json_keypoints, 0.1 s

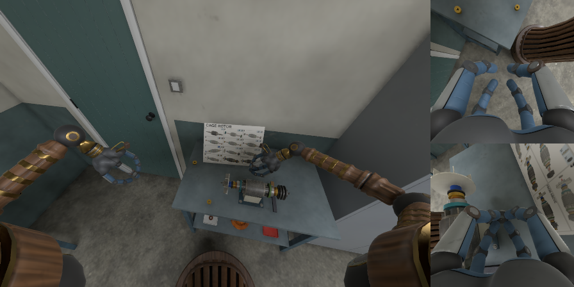R 630 -240 123, 5 67 -74, 29 -72 -63, 18, tips 0 -19 176, 20 0 177, 0 18 176, -20 -1 177. L 493 399 286, 0 -43 -90, -48 -79 37, 37, tips 0 29 179, 29 0 179, 0 -28 179, -29 0 179. Base. Head 0 46. Camera 116 0 895, 69 0 -72, 0 -100 0
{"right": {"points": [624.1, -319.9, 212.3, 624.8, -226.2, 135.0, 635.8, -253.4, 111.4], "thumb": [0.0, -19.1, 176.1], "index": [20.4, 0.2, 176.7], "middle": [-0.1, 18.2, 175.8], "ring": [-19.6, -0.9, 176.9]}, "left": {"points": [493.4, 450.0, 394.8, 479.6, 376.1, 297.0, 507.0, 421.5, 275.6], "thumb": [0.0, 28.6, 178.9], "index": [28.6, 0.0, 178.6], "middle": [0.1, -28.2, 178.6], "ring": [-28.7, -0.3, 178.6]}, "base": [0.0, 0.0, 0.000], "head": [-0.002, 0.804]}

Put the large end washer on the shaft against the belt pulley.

{"right": {"points": [606.6, -379.9, 214.3, 608.9, -281.0, 145.4, 615.1, -295.4, 128.8], "thumb": [0.0, -11.0, 171.2], "index": [5.4, 0.2, 167.8], "middle": [-0.1, 5.1, 167.8], "ring": [-3.6, 0.1, 167.9]}, "left": {"points": [493.6, 450.1, 394.7, 479.6, 376.2, 296.9, 507.2, 421.8, 275.4], "thumb": [0.0, 28.7, 178.9], "index": [28.7, 0.0, 178.6], "middle": [0.1, -28.5, 178.7]}, "base": [0.0, 0.2, 0.000], "head": [-0.004, 0.807]}
